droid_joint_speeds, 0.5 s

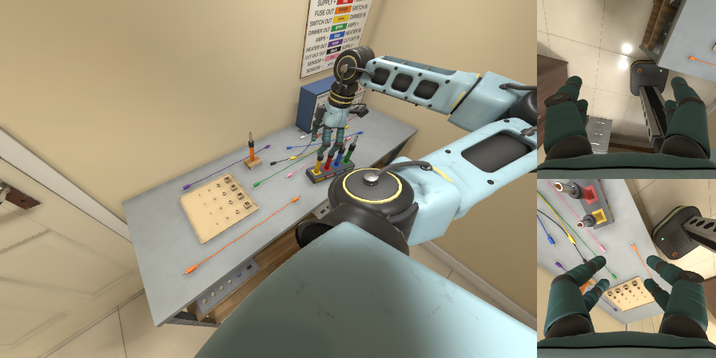R joints 71 129 -68 119 -72 87 38, 245 -520 260, 7 6 -100, -70 71 0, 52, tips 19 -34 131, 19 34 131, -19 33 131, -19 -33 131. L joints 135 66 -115 117 -67 98 -41, 391 269 327, 0 0 -100, 0 -100 0, 112, tips 19 66 131, 19 -66 131, -19 -66 131, -19 66 131. Torso joints 722. Base. Head -52 50. Camera 99 -61 619, 40 -51 -76, -78 -62 0

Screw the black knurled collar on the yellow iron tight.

[0.01, 0.02, 0.02, 0.04, 0.02, 0.01, 0.02, 0.53, 0.000, 0.000, 0.000, 0.000, 0.000, 0.000, 0.000, 0.000, 0.000, 0.000, 0.000, 0.000, 0.00, 0.00, 0.00, 0.00, 0.00, 0.00, 0.00, 0.00, 0.000, 0.000, 0.000, 0.000, 0.000, 0.000, 0.000, 0.000, 0.000, 0.000, 0.000, 0.000, 0.000, 0.000, 0.000, 0.000, 0.00, 0.00]
